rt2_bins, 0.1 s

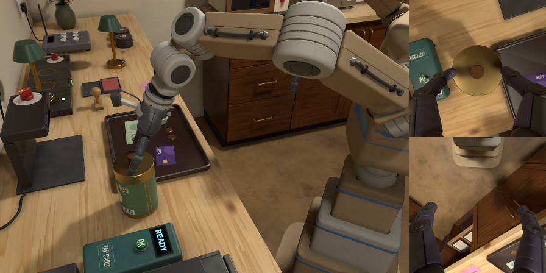R 284 14 172, 0 0 -100, 0 100 0, 126, tips 0 -74 146, 0 74 147. L 528 514 152, 36 20 -91, 49 -87 0, 71, tips 0 45 147, 0 -42 147. Camera 131 963 622, 36 -73 -58, -90 -44 0

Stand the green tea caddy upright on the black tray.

0 128 128 128 128 128 128 0 128 128 128 128 128 128 128 128 128 131 120 120 38 128 128 128 128 128 128
